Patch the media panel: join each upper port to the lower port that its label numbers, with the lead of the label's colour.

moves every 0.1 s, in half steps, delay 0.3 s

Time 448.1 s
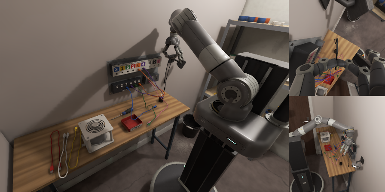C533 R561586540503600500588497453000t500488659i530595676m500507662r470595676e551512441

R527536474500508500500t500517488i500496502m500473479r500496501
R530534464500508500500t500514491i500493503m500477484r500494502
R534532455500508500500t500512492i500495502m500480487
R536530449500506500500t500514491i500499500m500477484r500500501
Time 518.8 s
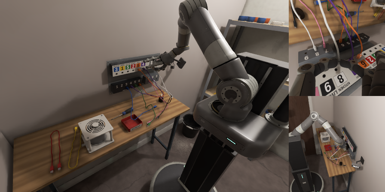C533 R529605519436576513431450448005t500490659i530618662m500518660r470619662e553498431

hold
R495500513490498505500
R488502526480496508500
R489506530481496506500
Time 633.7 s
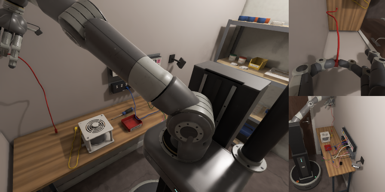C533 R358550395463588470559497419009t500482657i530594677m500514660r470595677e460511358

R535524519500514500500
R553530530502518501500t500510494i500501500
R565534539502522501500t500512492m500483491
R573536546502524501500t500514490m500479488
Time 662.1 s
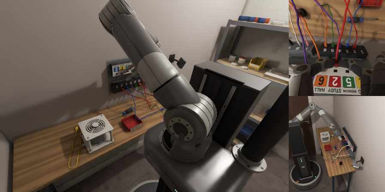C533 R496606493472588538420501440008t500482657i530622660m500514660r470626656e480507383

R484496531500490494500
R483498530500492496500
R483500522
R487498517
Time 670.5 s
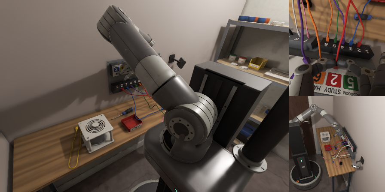C533 R491606501477589540425510434001t500486657i530626656m500510660r470625657e476514385

R498504499503504497500
R496504505503502497500
R493504508501500496500
R490506511
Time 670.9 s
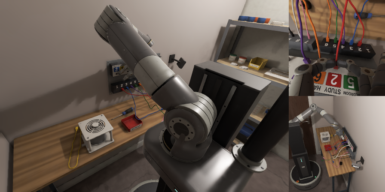C533 R491606501480589542422511438001t500485658i530626656m500510660r470625657e475514383

R487506517
R485506518
R483506517
R483506517
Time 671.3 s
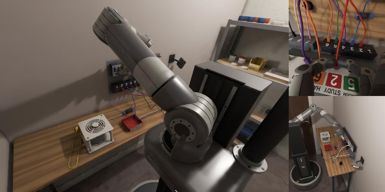C533 R491607501482589543422513439001t500486657i530626656m500510660r470625657e473515383

R483506517502498501500
hold
hold
R485506518
hold
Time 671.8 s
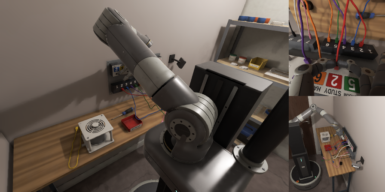C533 R491607502482588543422514439001t500486656i530626656m500511659r470625657e473516383

R486506520
R485508522
hold
R483508523
R481508523
R479506522
R479504522
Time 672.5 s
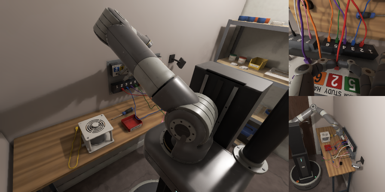C533 R491607502482588543422514439001t500487655i530626656m500512659r470625657e474516384

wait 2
R490500511t500489504i500499501m500510502r500500499
R496496500t500487504m500512502
R497496501t500486504m500513502r500501499
Rt500488504m500505501r500505496
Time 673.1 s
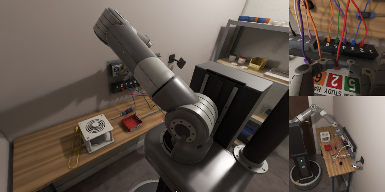C533 R491607502482588543422514439001t500487655i530626656m500512659r470625657e474516384

R501490503t500495502m500499500r500505496
R501482498t500502499r500502498
R506470485t500504499
R517464470r500500499
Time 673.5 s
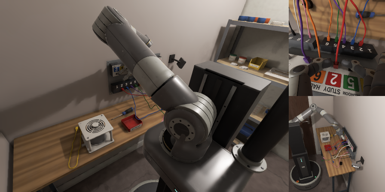C533 R490606502481588543422514438026t500474659i530625657m500523661r470624658e473515383

R528460459
R533462452r500504496e499466463
R529466455e500470466
R522472463r500505496
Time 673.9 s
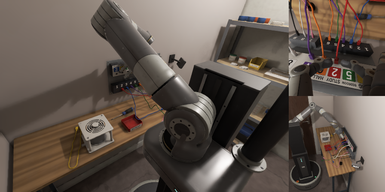C533 R493599497481588543422514438021t500477658i530625657m500521661r470621660e474510379

R514486480r500505496
hold
Rr500501499
R497500501
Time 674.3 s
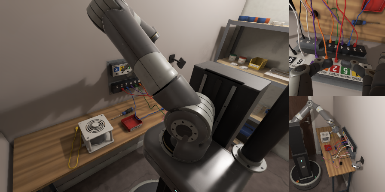C533 R498592488481588544422514439020t500477658i530625657m500521661r470623659e475503372

R497500497t500503500m500497500
R484506479498502499500t500504498i500498501m500493497r500499500
R468514458494506498500t500503500i500499500m500497500r500501499
R450522434492508497500t500504498i500498502m500493497r500500499
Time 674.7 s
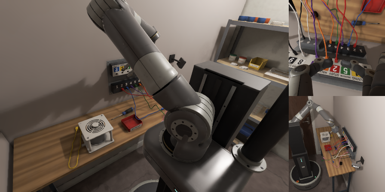C533 R498593488481588543422514438020t500477658i530625657m500521661r470624658e475502372

R436526419492508499500t500500501i500502499m500501501r500504496
R431528410490510498500m500502501r500505496
R429530410488510498500t500499501r500503497
R429532410488510498500r500505496e466510424
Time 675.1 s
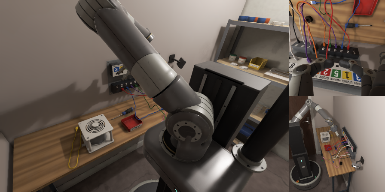C533 R490596477484590540420512441010t500481657i530624657m500515659r470620661e470502364

R431532410487510500500r500502498e470512425
R431534410487510500500
R431534410488510498500
R431534410488510498500
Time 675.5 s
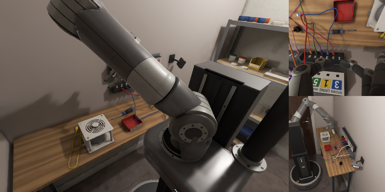C533 R474603457488593534416508447014t500480658i530624658m500517660r470624658e463502346

R431534410488510498500
R433536409486510497500
R433536409485512499500
R431536409485512499500
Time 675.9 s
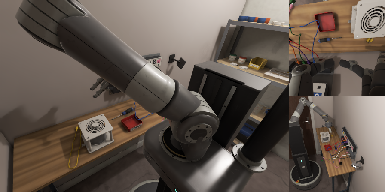C533 R459611437491596527412505454014t500480658i530624658m500517660r470625657e458505330

R431534409487510500500
R433534411487510500500e496518454
R433534411485510499500
R433536411487510500500
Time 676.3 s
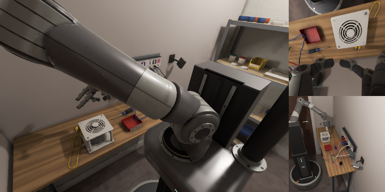C533 R444619416495598518408502462014t500480658i530624658m500517660r470625657e456508316

R434538414487510500500
R441542417489510500500
R443548424491508501500
R449554430491506501500
